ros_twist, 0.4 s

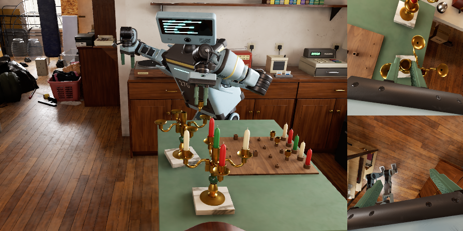R 320 -388 234, 0 0 -100, 0 -100 0, 110. L 515 511 269, 34 36 -87, 84 -54 10, 24. Base. Camera 1362 1376 702, -58 -72 -38, -78 63 1

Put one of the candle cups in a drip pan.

right_twist: {linear: {x: 0.000, y: 0.000, z: 0.000}, angular: {x: 0.00, y: 0.00, z: 0.00}}
right_gripper: {position: 0.110}
left_twist: {linear: {x: 0.199, y: -0.119, z: 0.075}, angular: {x: 0.04, y: 0.21, z: -0.22}}
left_gripper: {position: 0.000}
cmd_vel: {linear: {x: 0.000, y: 0.000}, angular: {z: 0.000}}
